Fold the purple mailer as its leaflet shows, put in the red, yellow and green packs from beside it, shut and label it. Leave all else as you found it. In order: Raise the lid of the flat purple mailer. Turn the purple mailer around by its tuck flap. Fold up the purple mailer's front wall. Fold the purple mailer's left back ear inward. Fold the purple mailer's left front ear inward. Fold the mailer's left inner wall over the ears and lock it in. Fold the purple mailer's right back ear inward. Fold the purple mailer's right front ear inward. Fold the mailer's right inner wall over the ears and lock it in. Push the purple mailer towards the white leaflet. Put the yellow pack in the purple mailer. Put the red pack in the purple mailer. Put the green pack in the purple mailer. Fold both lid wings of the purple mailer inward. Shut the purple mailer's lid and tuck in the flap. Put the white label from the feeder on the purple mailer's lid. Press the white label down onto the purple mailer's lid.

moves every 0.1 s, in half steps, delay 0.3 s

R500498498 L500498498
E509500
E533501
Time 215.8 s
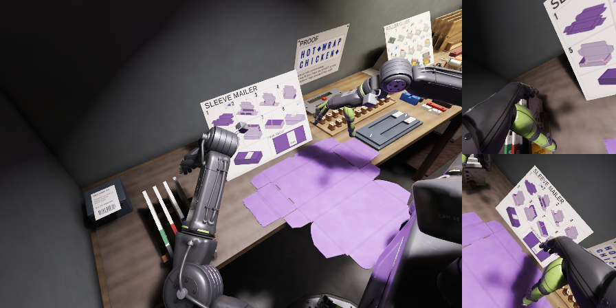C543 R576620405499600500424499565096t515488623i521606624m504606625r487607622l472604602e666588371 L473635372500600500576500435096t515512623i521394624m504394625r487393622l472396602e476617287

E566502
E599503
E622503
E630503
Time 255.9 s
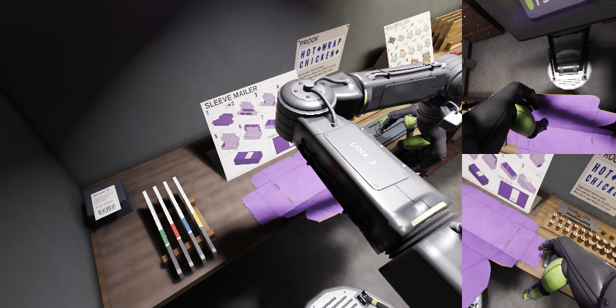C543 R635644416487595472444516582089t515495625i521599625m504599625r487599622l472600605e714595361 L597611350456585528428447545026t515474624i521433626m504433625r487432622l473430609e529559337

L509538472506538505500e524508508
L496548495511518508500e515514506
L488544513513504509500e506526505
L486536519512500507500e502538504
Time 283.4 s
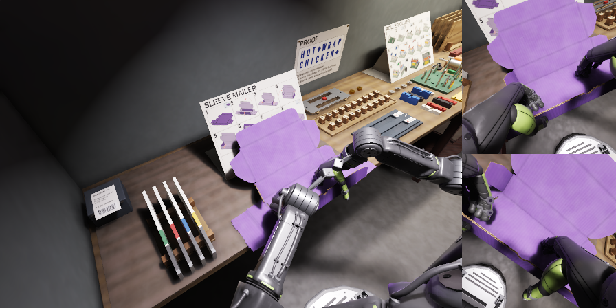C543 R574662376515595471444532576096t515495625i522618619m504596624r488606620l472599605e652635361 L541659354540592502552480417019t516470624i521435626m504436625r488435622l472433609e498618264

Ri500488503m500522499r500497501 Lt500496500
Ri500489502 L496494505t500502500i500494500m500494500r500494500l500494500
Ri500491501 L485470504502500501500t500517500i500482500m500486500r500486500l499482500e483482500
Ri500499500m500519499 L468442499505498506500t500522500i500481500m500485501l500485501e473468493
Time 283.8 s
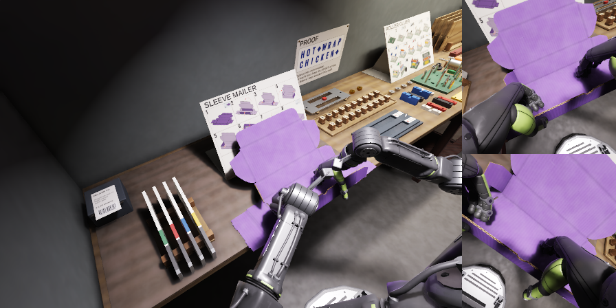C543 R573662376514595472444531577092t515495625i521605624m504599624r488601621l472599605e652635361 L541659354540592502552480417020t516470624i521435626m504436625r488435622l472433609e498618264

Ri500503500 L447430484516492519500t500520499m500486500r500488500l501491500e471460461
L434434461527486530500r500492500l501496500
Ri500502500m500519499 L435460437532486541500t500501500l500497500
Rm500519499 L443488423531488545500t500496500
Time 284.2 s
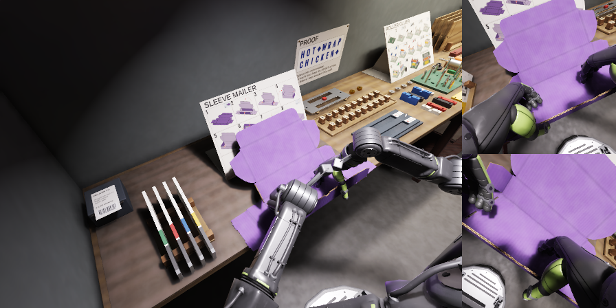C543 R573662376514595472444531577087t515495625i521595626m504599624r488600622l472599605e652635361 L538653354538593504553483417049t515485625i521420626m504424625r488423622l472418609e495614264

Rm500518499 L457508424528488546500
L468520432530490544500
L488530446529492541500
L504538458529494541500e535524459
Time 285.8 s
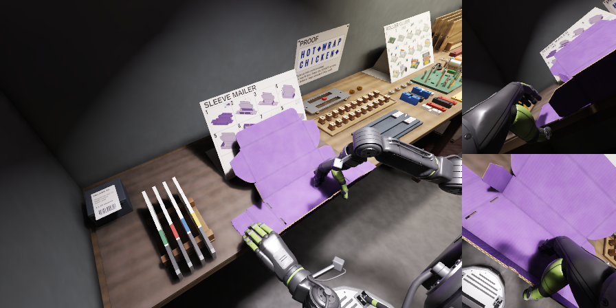C543 R573662376514595472444531577088t515495624i521599626m504599625r488600622l472599605e652635361 L512660334461570560544572446061t515491624i521415626m504415625r488415622l472413610e505615232

L532440548497478480500
Rt501500500 L538454553498474479500e546574579
L529472541499480484500
Rm500516499 L515488521499492492500
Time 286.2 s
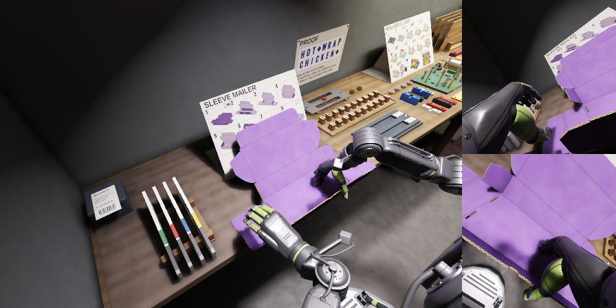C543 R573662376514595472444531577089t515495624i521599626m504599625r488600622l472599605e652635361 L515646339462574555553567448061t515491624i521415626m504415625r488415622l472413610e505618236

Rt500501500
hold
hold
L499502504
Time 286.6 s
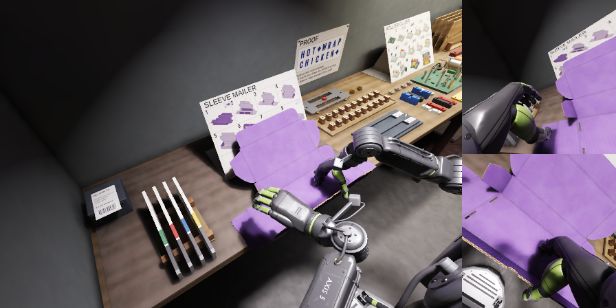C543 R573662377514595472444531577089t516494624i521599626m505599626r488600622l472599605e652635361 L521640347464579549567559455061t515491624i521415626m504415625r488415622l472413610e513629248

Rt499500501
Le529518487
L502500504e556532474
Rt500504501 Le569534471
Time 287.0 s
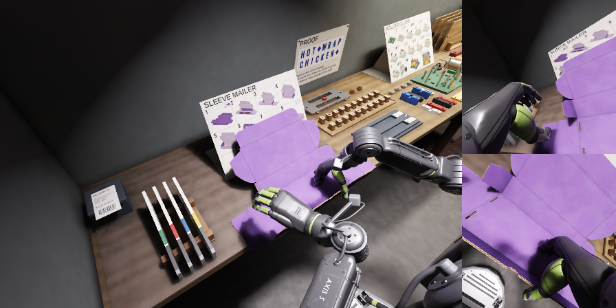C543 R573662377514595472444531577089t515495624i521599626m504599625r488600622l472599605e652635361 L521640346464579550567559455061t515491624i521415626m504415625r488415622l472413610e513629248

Le572530473
Rt500505501 L499500504e578528475
Rt500505500 Le581524480
Le568518485
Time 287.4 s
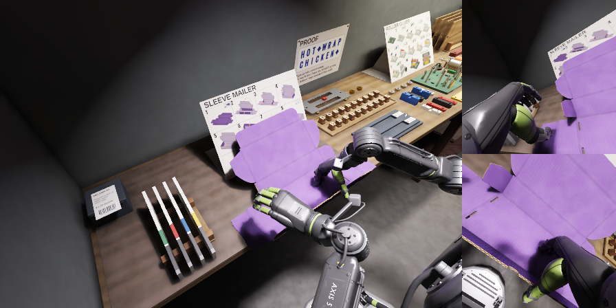C543 R573662376514595472444531577091t515493624i521599626m504600625r488600622l472599605e652635361 L521640346464579550567559455061t515491624i521415626m504415625r488415622l472413610e526636243

hold
Rm499515499
hold
Rt500501500
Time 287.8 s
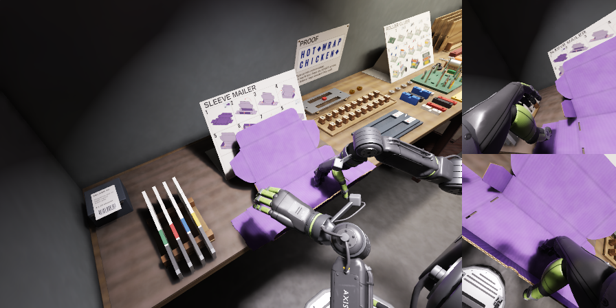C543 R573662376514595472444531577087t515497624i521599626m504600625r488600622l472599605e652635361 L521640346464579549567559455061t515491624i521415626m504415625r488415622l472413610e539639240

Rm500512500l500502499 Lt500498500i500501500m500501500r500501500
Ri500496500m500498501r500496500l500499501 L498504496498504496500t500487500i500512500m500512500r500512500l500511500
R506526499489502494500m500496500l500495502 L495508486496512489500
R503526500490504493500t500501500i500496499m500495500r500496500l500497501 L492512477492518484500t500499500i499500500m501500500r500505499l500505499
R504522498490504493500t500503501i500501500m500499502r500494500l500496502 L493514470491520481500t500492499i499503499m500501499r500503499l500503499
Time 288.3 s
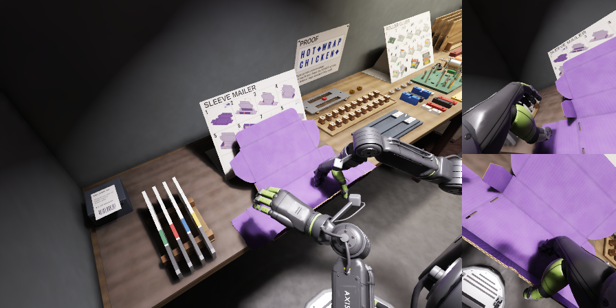C543 R573662376514595472444531577087t515497624i521599626m504599625r488600622l472599605e652635361 L521640346464579549567559455060t515491624i521415626m504416625r488415622l472413610e539639240

R505522496492504494500t500518502i500496501m500496502 L492514467493520480500t500498500i500504500m500503500r500502500
R505522496t501530501i499490502m500494502r500497500 L494514468491520478500i500505500m500505500l500502500
R505522496492504494500t502534499i499487501m500492501 L496518475490520480500t500499500i500501500m500500501
R505522496492504494500t502523498 L502524484489520482500t501487498i500506499m500502500
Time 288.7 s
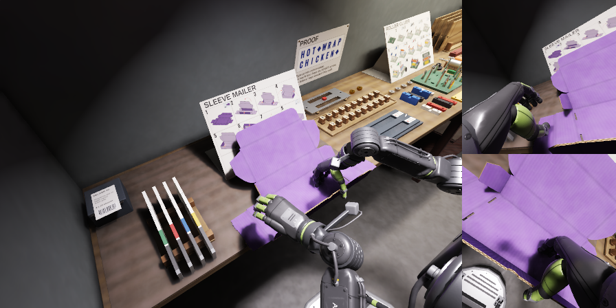C543 R572662377514595471445532577084t515495624i521593626m504595624r488593622l473593608e651635361 L520643341481585549567548443040t515479624i521425625m504424625r488426621l472424609e527630228

R505522496t501513497i500485498m500491499r500491500l500491501 L508526493489516482500t499500500i500501500m500501500
R504520498493504492500t501507498i500488499m500492500r500488500l500488501 L512528501489512484500t500495499i500504499m500504499
Rt501502499i500494499r500489500 L514528508491510488500t499507501i500497500m500501500
R502512501497504498500t501499500i500502500m500499501 L514528508491510488500
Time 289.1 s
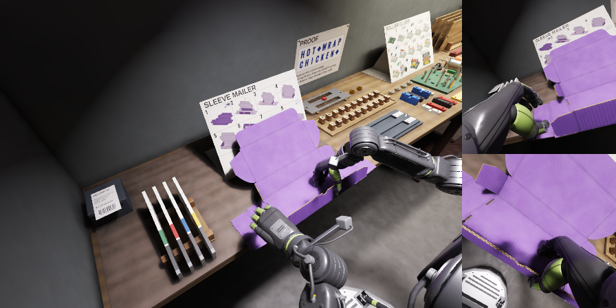C543 R572663378513594470447532578051t515520625i520587627m504587625r488591622l473592608e650635361 L520648335501590544563533430028t516472623i521431625m504427625r488428622l472425609e515619223

R500512500t501498500i500504500m500502501 L514528508491510488500i500497501m500499500
R500510500497504498500t501498500i500506500 L514526508491508488500m500499500
R500510500t501499500 L511518506494506491500
Rt501499500m500504501
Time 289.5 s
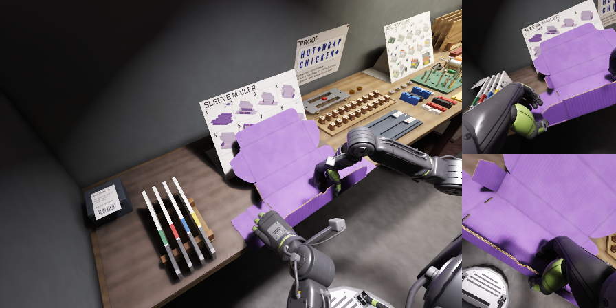C543 R572664378514594468449534579045t515517624i520576625m504579624r488578622l473581609e649635361 L523654336513592537560522423034t515477624i521429625m504429625r488428622l472425609e512618226

Rt501499500i501507501 L502500501
Ri501508501
hold
Rt500499500
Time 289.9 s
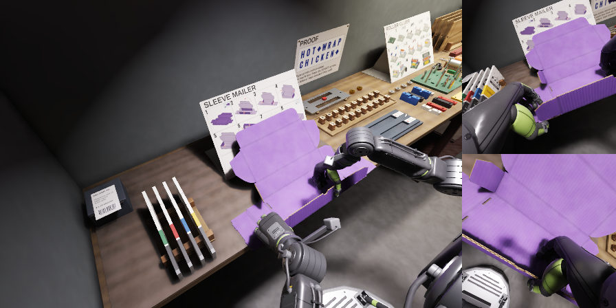C543 R571664378514593467450535579048t515513624i520575625m504578624r488578622l473581609e649635361 L525658337519592533559517421035t515478624i521428626m504428625r488428622l472425609e511618227

hold
L500500500
hold
hold
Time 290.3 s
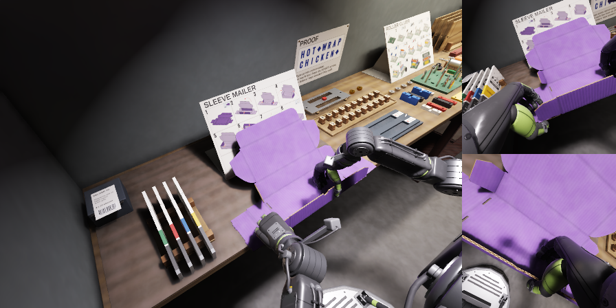C543 R571664378514593467450535579050t515511624i520576625m504578624r488578622l473581609e649635360 L525658337519592534559517421035t515478624i521428626m504428625r488428622l472425609e511618227

Lt500499500i500502500m500501500r500502500l500502500
R504510498i501508501m500505502r500501500 L499498504t500495500i500506500m500505500r500505500l500505500
R505512496498498499500t500500501i501509501r500504500l500502500 L498500509r500505500l500505500
R506514495t500499500m500506501r500506500l500505500 L499500512t500496500i500505500m500505500r500505500l500505500
R509516494t500499500r500506500l500504501 L499500512t500496500m500504500l500504500
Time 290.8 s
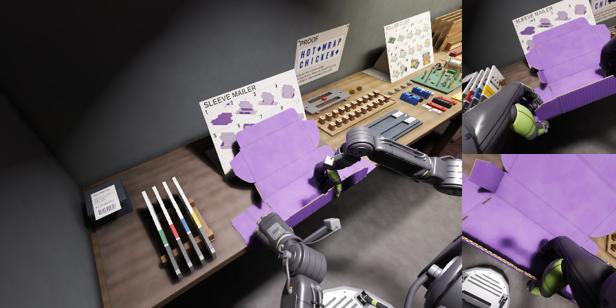C543 R571664378514594467450535579052t515510624i520576625m504579624r488578622l473581609e649635360 L525658337519592534559517421032t515477624i521430626m504430625r488430622l472428609e511618227

R509518494i501510501m500507502r500505500 L499500512t501497499i500503499m500501499
R509520494497498498500i501510500m500507502r500505500l500502500 L497500515t501488497i500507498m500503499l500501500
R509520494i501511500m500507502r499505500 L488498526498500499500t500498499i500502499m500501500
Ri501512500m500508502r499505500 L482498539497502498500t501493498i500504499m500503500
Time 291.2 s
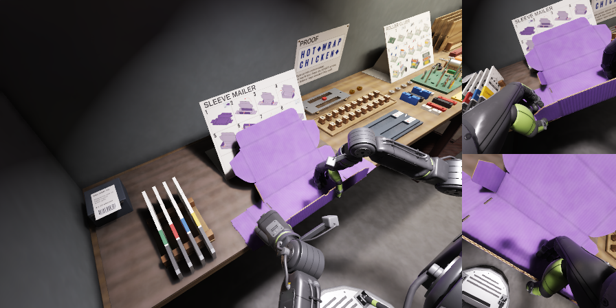C543 R572664377513594469449534579056t515508624i520578625m504581624r488582622l473586610e650635360 L525658339519592534559517421021t515471624i521436625m504435625r488435622l472433609e511620229

Ri501512500 L483498550492504497500t501488496i500506498m500503499r500506500l500506500
Ri502513500m500508502 L490500554488504493500t501487496e476508567
Rm500508503 L502500554484506491500t499507503i500494502m500498501r500499500l500499500
Ri502514500r500503500 L514500552483508490500t500513505i500491503
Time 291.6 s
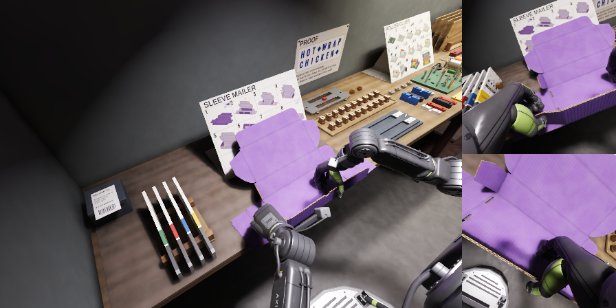C543 R572664377513594469448533579058t515509624i520580625m504583624r487585621l473587609e650636360 L522658346521593531558514419010t516464622i521442623m504438624r488436622l472435609e508622237

Ri502514500m500508503 L526502546481508489500t501513504i500491502
Ri502514500m500509503 L534502538481506489500t501508501i500497500l500498500
Ri502514499m500510502 L543504526482508487500t502505501i500501500
Ri501513499m500510502r500498500 L549506518482508487500t502503500i500501500m500496501
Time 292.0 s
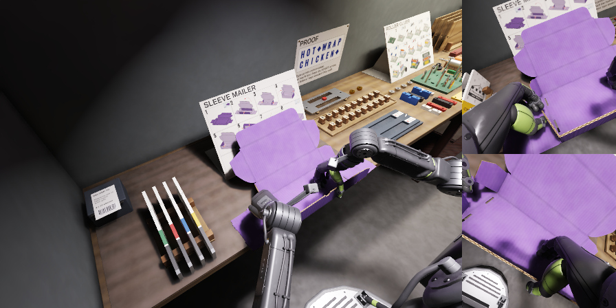C543 R572663377513594470448533579059t515508624i521582625m504583625r487587621l473587609e650635360 L525658356529594517554499416020t514471625i521435626m504437625r488436622l472434609e505624253

Rm500510502r500497500 L548508506484506491500t502501500i500501500
L545506496488504493500t502499500m499497501
Ri501510500m500511502 L526502495494502495500t502499500m500499500
Rt501502500 L508500499t502498500m500501500
